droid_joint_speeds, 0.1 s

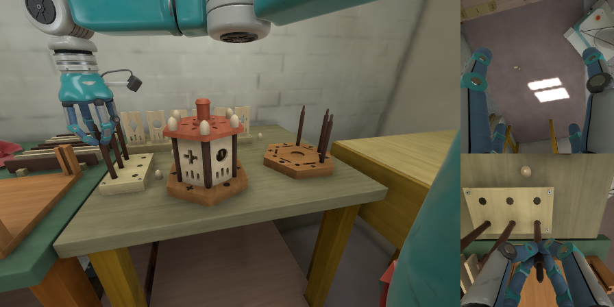R joints 86 27 -71 53 87 -90 -60, 590 -142 125, -1 0 -100, -21 98 0, 7, tips 0 -7 122, 9 0 123, 0 14 123, -10 0 123. L joints 83 87 -54 96 107 -110 122, 421 419 339, 0 1 -100, 0 -100 -1, 126, tips 0 73 123, 73 0 123, 0 -73 123, -73 0 123. Torso joints 424. Base. Head -45 24. Camera 142 -75 254, 64 -65 -42, -71 -70 -1

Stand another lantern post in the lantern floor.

[0.09, 0.03, 0.05, 0.01, 0.04, -0.11, 0.00, 1.00, 0.000, -0.029, 0.024, 0.031, 0.000, 0.034, 0.000, 0.033, 0.027, -0.034, 0.000, 0.031, 0.00, 0.00, 0.00, 0.00, 0.00, 0.00, 0.00, 0.00, 0.000, 0.000, 0.000, 0.000, 0.000, 0.000, 0.000, 0.000, 0.000, 0.000, 0.000, 0.000, 0.000, 0.000, 0.000, 0.00, 0.00, 0.00]
